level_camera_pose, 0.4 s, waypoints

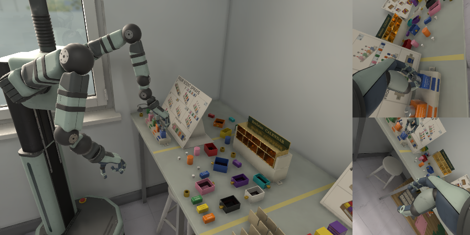R -230 608 703, 0 100 0, 82 1 57, 48, tips 13 9 105, 20 69 105, 6 70 105, -8 33 55. L -61 624 1095, 0 100 0, -96 0 27, 11, tips 13 -28 104, 21 -52 105, 6 -51 104, -9 -36 47. Base. Camera 708, 1 46 89, 100 -2 0
R442652426500600500582501557048t500500500i500500500m500500500r500500500 L485656524500600500404500527011t500500500i500500500m500500500r500500500 B500500500

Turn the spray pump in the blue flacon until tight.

R442652426500600499582501557048i500499500 L485656524500600499451500587000t502481493i498511496m500508497
